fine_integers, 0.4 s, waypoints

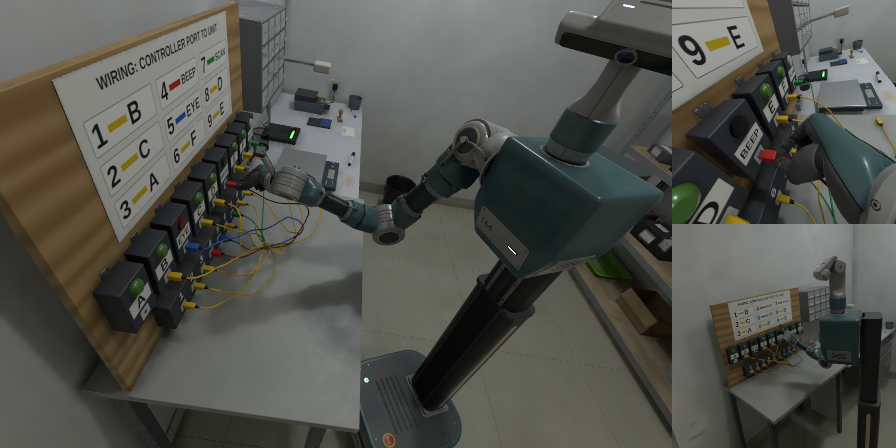R 562 -471 997, 73 -30 -61, -38 -92 0, 0, tips 14 39 123, 16 54 125, 7 45 63, -10 43 56, -22 42 51. Base. Camera 611 336 1562, -32 -69 -65, -94 30 15
56181,-47088,99719,26261,-5222,12852,0,1357,3854,12342,1634,5398,12500,688,4495,6288,-990,4328,5627,-2225,4164,5081,0,0,0

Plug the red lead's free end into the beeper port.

57008,-46996,99764,26287,-5143,12907,0,1854,6515,11066,2223,2694,11054,678,4467,6318,-1005,4280,5655,-2199,4166,5070,-30,18,-18
